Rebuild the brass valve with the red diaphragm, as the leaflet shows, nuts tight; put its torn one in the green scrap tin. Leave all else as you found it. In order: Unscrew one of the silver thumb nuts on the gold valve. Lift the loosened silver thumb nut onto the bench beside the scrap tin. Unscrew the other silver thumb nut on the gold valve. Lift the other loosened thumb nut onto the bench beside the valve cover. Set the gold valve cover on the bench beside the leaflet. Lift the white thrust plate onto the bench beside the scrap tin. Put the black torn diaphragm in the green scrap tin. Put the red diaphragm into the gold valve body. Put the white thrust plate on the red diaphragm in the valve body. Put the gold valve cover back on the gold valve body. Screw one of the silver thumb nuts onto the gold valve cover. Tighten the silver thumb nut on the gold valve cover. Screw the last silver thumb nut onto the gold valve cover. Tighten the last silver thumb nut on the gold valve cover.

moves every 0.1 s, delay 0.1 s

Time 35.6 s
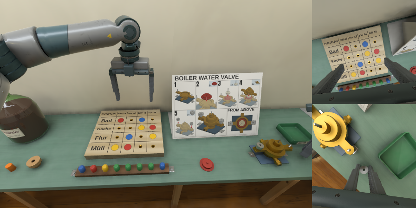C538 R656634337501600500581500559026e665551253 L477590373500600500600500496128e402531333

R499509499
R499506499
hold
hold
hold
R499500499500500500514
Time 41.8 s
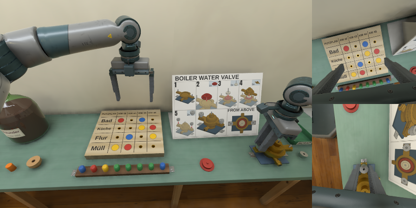C538 R606624339500600500504500600025e659545273 L478591373500600500600500496128e403531333

R500499500500429499500
R500499500500429499500
R500499500500429499500e498499504
R500499500500429499500
R500499500500429499500
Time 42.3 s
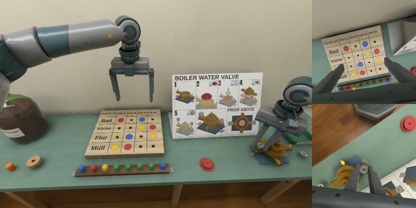C538 R606624339500600500416500554025e659545273 L478590373500600500600500496128e403531333

R500499500500429499500e498500504
R500499500500441499500
R500499500500464499500
R500499500500496499510
R500499500500530499508
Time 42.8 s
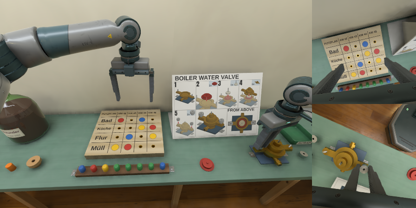C538 R606624339500600500406500467025e659545273 L478591373500600500600500496128e403531333

R499499500500554499500e499498503
R499499499501566500500
R498498499501570500500
R499499499501571500500e499499502
R499499499500571500500
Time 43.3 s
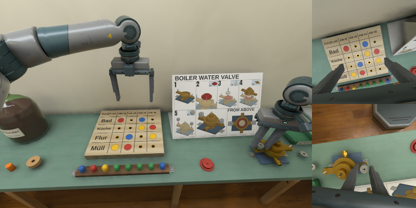C538 R606624339500600500406500534033e658545273 L477590373500600500600500496128e402531333

R499499499500571500500
R499498499500571500500e500498501
R499498499501571500500
R499499499501571500500
R499499499501571500500e499500502
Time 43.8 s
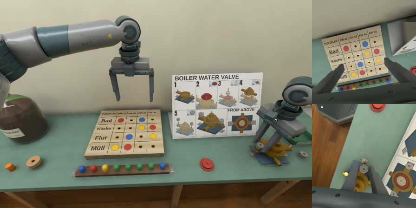C538 R606624339501600500482500598033e658545273 L477591373500600500600500496128e402531333

R499499499500571500500
R499498499501571500500
R499498499501571500500e499499502
R500499499501571500500
R500499499501571500500e498497503
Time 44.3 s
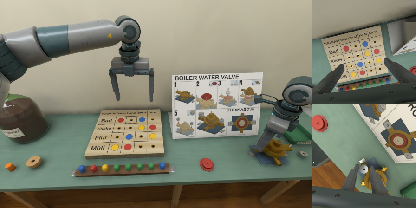C538 R606624339501600500576499565033e658545273 L477590373500600500600500496128e402531333

R499499499500571500500
R499499499500571500500
R499499499501571500500e499499502
R499499499501571500500
R499499499501571500500
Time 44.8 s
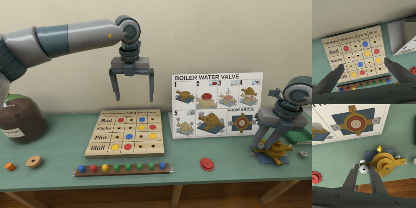C538 R606624339501600500594499466033e658544273 L477590373500600500600500496128e403530333

R499499499500571500500e498498504
R499499499500571500500
R499498500500570500500
R499498500501570500500
R499498499501558500500e498498503
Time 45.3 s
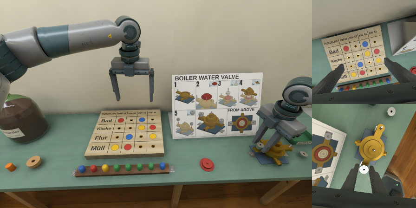C538 R606624339500600500518500402033e658544273 L478591373500600500600500496128e402531333

R499499499500537500500
R499499499
hold
hold
hold
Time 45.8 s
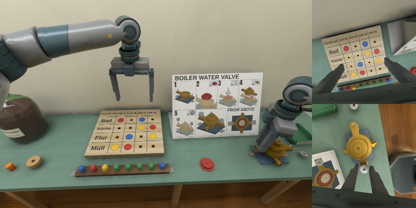C538 R606624339500600500466500406033e658544273 L477590373500600500600500496128e402531333

R499499499500476500485
R499499499500453500500
R500499500500436500500
R500499500500431500500e500500501
R500499500500430500500
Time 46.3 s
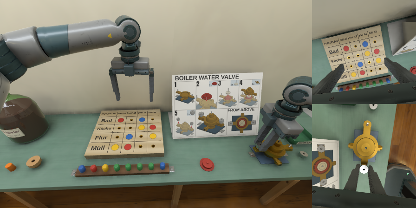C538 R606624339500600500507500400026e658544273 L478590373500600500600500496128e403531333

R500499500500429500490
R500499500500429500500e499499502
R500499500500429500500
R500499500500429500500
R500499500500429500500
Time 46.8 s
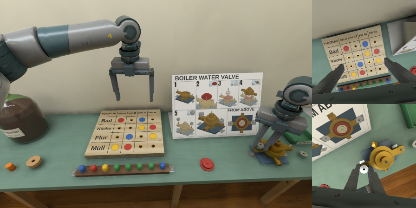C538 R606624339500600500590500456026e658544273 L478590373500600500600500496128e403531333

R500499500500429500500e499498502
R500499500500429500500
R500499500500429500500
R500499500500429500500
R500499500500429500500e500500501
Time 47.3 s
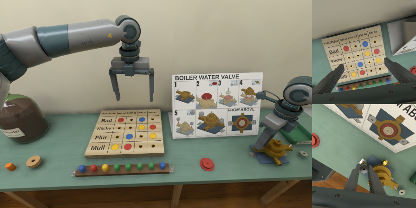C538 R606624339500600500583500556026e658544273 L478590373500600500600500496128e403530333

R500499500500429500500
R500499500500429500500
R500499500500429499500
R500499500500429499500e499498502
R500499500500429499500
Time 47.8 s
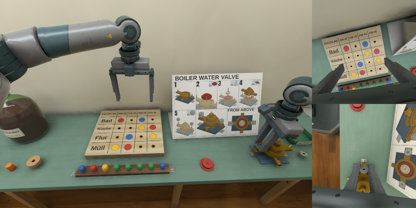C538 R606624339500600500494500600026e659545273 L478591373500600500600500496128e403531333

R500499500500429499500
R500499500500429499500
R500499500500429499500e499500503
R500499500500429499500
R500499500500429499500
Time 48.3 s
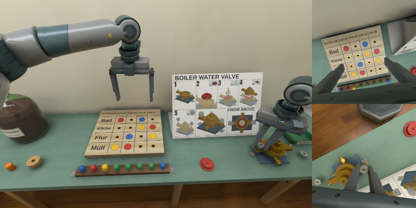C538 R606624339500600500410500545026e659545273 L478590373500600500600500496128e403530333

R500499500500433499500e498499504
R500499500500452499500
R500499500500478499510
R500499500500514499507
R499499499500543499500
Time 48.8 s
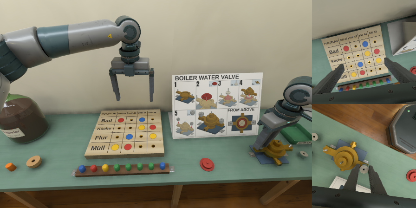C538 R606624339500600500406500465036e658545273 L478590373500600500600500496128e403531333

R499499498500562499500e498499504
R499499498501569500500
R499499499501570500500
R499499499501571500500e499499502
R499499499500571500500
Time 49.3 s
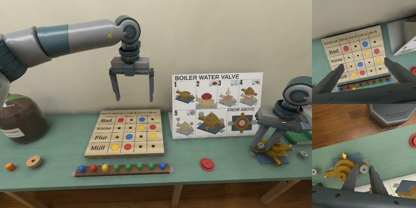C538 R606624339501600500410500544033e658545273 L478590373500600500600500496128e403530333

R499498499500571500500
R499498499501571500500e499499502
R499499499501571500500
R499499499501571500500
R499499499501571500500e499498502
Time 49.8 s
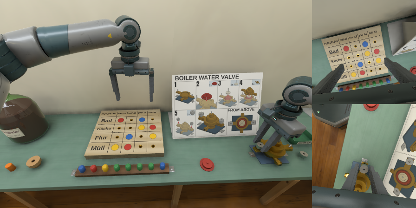C538 R606624339501600500493500600033e658545273 L477590373500600500600500496128e402531333

R499499500501571500500
R499498500501571500500
R499499499500571501500
R499499499500571501500e499499502
R500499499501571500500
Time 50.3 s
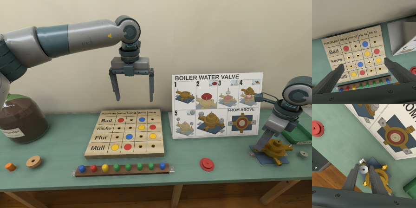C538 R606624339501600500583499556033e658545273 L477590373500600500600500496128e403531333

R499498499501571499500
R499499499501571500500e498497503
R499499499500571500500
R499499499500571500500
R499498499500571500500
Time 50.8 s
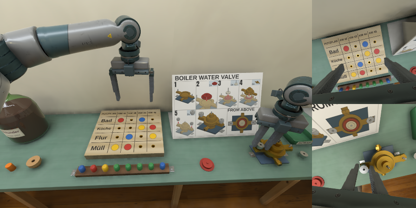C538 R606624339500600500590500457033e658544273 L478590373500600500600500496128e402531333

R499498499501571500500
R499499499501567500500e499499502
R499499499500547500500
R499499499500521500485
R499499499500486500500
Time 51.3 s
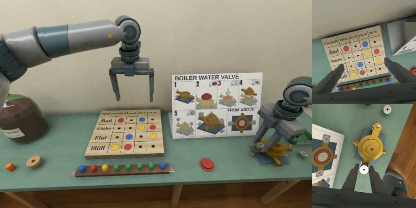C538 R606624339500600500515500401033e658544273 L478591373500600500600500496128e402531333

R499499500500457500500
R499499499500439500500e499500502
R499499499500431500500
R499499499500429499490
R499499499500429499500e498500504
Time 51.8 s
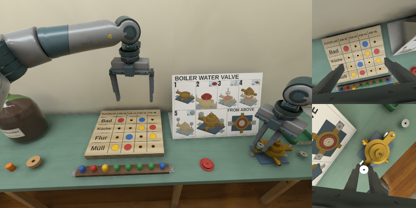C538 R606624339500600500564500423025e658544273 L477591373500600500600500496128e402531333

R499499499500429499500
R499499499500429499500
R500499499499429499500e499501503
R500499499499429499500
R500499499499429499500e498498504
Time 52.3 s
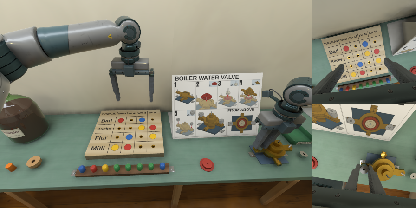C538 R606624339500600500599500517025e658545273 L477591373500600500600500496128e402531333

R500499499500429500500
R500499499500429500500
R500499499500429500500e499500502
R500499499500429499500
R500499499500429499500
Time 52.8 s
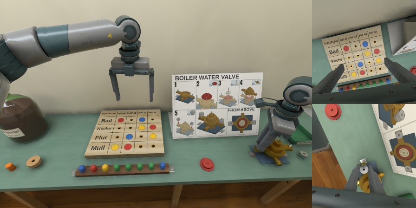C538 R606624339500600500535500594025e658545273 L478590373500600500600500496128e403531333

R500499500500429499500e498500504
R500499500500429499500
R500499500500429499500
R500499500500429499500e498499504
R500499500500429499500
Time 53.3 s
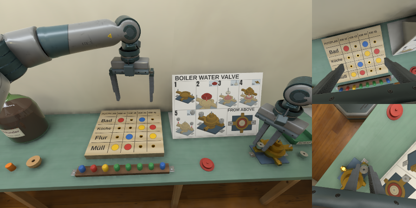C538 R606624339500600500436500577025e659545273 L478590373500600500600500496128e403531333

R500499500500429499500
R500499500500429499500
R500499500500433499500e498499504
R500499500500452499500
hold
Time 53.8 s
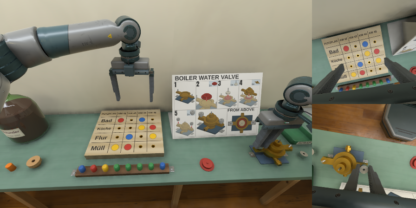C538 R606624339500600500401500484025e659546273 L478590373500600500600500496128e403531333

hold
hold
hold
hold
R500500500500523499510
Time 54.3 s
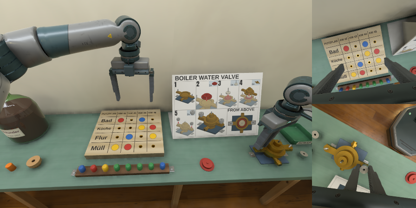C538 R606624339500600500407500463025e658545273 L478590373500600500600500496128e403531333

R500500500500547499508
R499499499501564499500e498499504
R498498499501569500500
R498498499501570500500
R499499499500571500500e500499501
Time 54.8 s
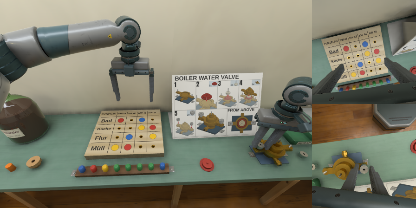C538 R606624339501600500406500534033e658545273 L478591373500600500600500496128e402531333

R500499499500571500500
R499499499500571500500
R499498499501571500500e498498503
R499499499501571500500
R499498499501571500500
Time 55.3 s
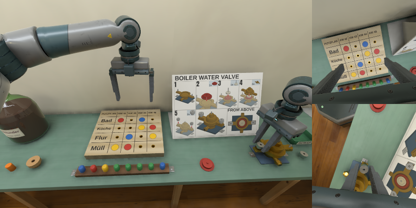C538 R606624339501600500482500598033e658545273 L477590373500600500600500496128e402530333

R499499499501571500500
R499499499501571500500e499498502
R499499499501571500500
R499498500500571500500
R499499499500571500500
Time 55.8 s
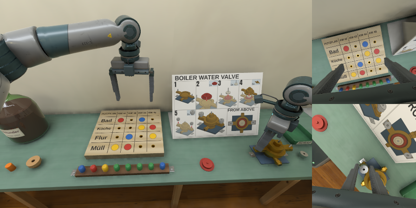C538 R606624339501600500576499565033e658545273 L478590373500600500600500496128e402531333

R499499499500571500500e500499501
R499499499501571500500
R499498499501571500500
R499499499501571500500e499498502
R500499499501571500500
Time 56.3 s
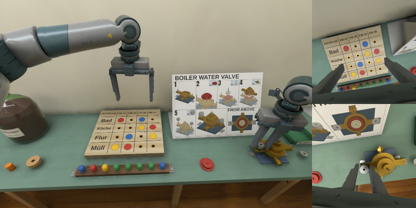C538 R606624339500600500594500466033e658545273 L477590373500600500600500496128e402530333

R499499499500571500500
R499499499500571500500e498499504
R499499499500571500500
R499499500501571500500
R499498499501567500500e498498503
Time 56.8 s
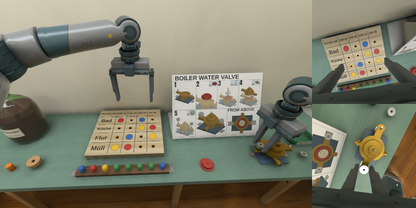C538 R606624339500600500518500402033e658544273 L477591373500600500600500496128e402531333

R499499499500548500500
R499498499500522500485
R499498500500486500500
R499499499500456500500
R500499500500438500500
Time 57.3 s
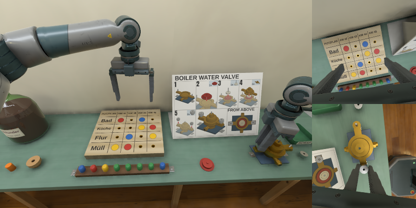C538 R606624339500600500480500402026e658544273 L477590373500600500600500496128e402531333

R500499500500431499500e498499504
R500499499500430499500
R500499499500429499490
R500499499500429500500
R500499499499429500500e498500504
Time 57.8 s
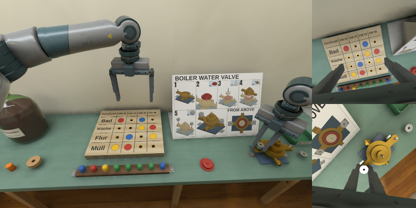C538 R606624339500600500572500430025e658545273 L478591373500600500600500496128e403531333

R500499499499429499500
R499499500500429499500
R500499500500429499500e498500504
R500499499500429499500
R500499499500429499500
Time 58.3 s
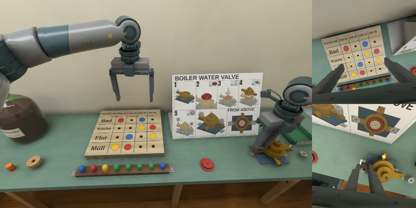C538 R606624339500600500596500527025e658545273 L478590373500600500600500496128e403531333

R500499499500429499500e499499502
R500499499500429499500
R500499500500429499500
R500499500500429499500e498498504
R500499500500429499500
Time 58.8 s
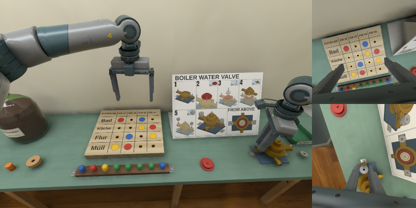C538 R606624339500600500525500597025e658545273 L478590373500600500600500496128e403530333

R500499500500429499500
R500499500500429499500
R500499500500429499500e498500504
R500499500500429499500
R500499500500429499500
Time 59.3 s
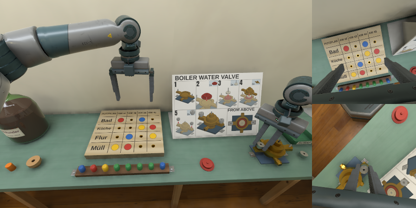C538 R606624339500600500429500570025e658545273 L478590373500600500600500496128e403530333

R500499500500429499500e498499504
R500499500500429499500
R500499500500433499500
R500499500500452499500
R500499500500478499510
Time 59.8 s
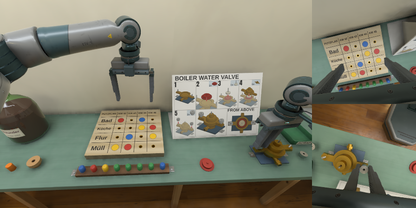C538 R606624339500600500403500476025e659545273 L478591373500600500600500496128e403531333

R500500500500514499508
R499500499500543500500e499497502
R499499499500561500500
R499498499501568500500
R499498499501571500500
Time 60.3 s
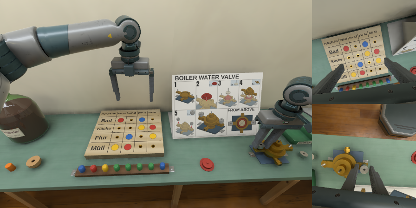C538 R606624339500600500401500514033e658545273 L477590373500600500600500496128e402531333

R499499499500571500500e498499504
R499499499500571500500
R499498499500571500500
R499498499501571500500e498498503
R499499499501571500500
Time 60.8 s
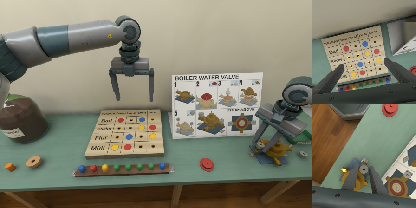C538 R606624339501600500462500593033e658545273 L478591373500600500600500496128e402531333

R499499499501571500500
R499499499500571500500
R499499499500571500500e500499501
R499499499501571500500
R499498499501571500500
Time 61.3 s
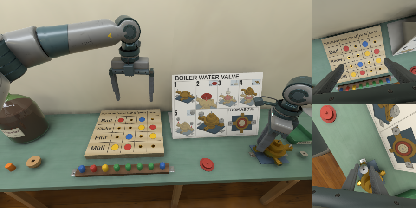C538 R606624339500600500561500579033e658545273 L477590373500600500600500496128e402530333

R499499499501571500500e499498502
R499499499500571500500
R499499499500571500500
R499499499501571500500
R499499499501571500500e498498503
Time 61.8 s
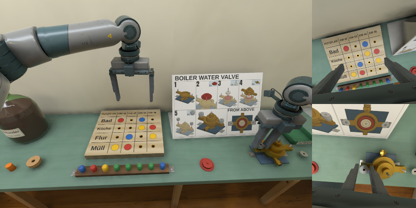C538 R606624339500600500599500487033e658545273 L478590373500600500600500496128e402531333

R499498499501571500500
R499498499500571500500
R499498499500571500500
R500499500500567500500e498498504
R500499499500548500500
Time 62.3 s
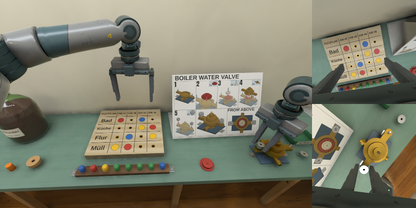C538 R606624339500600500538500408033e658544273 L477590373500600500600500496128e402531333

R499499499
hold
hold
hold
hold
R499498499500477499485
